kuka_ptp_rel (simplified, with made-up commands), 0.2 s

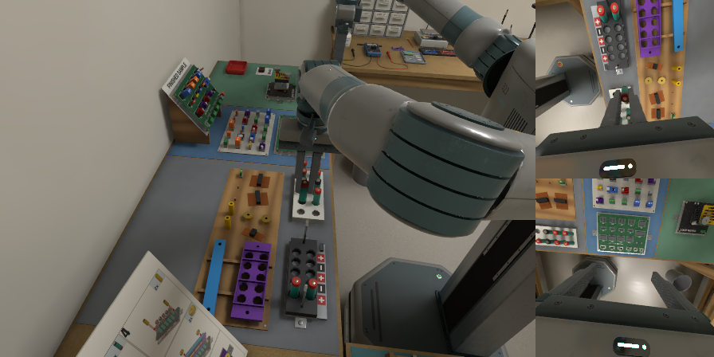R joints 114 59 -90 116 -70 103 -120, 493 -323 268, 0 0 -100, 0 -100 0, 128. L joints 114 33 -111 114 -74 75 -10, 538 132 152, 0 -1 -100, 100 7 0, 17. Torso joints 653. Base. Camera 539 695 669, 11 -74 -67, -98 -17 3

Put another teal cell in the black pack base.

R: PTP_REL {A1 0.05, A2 -0.04, A3 0.02, A4 -0.06, A5 0.05, A6 0.05, A7 0.00}
L: PTP_REL {A1 2.58, A2 5.41, A3 -0.47, A4 0.56, A5 1.40, A6 2.55, A7 -4.77}
L: GRIP(7.8)
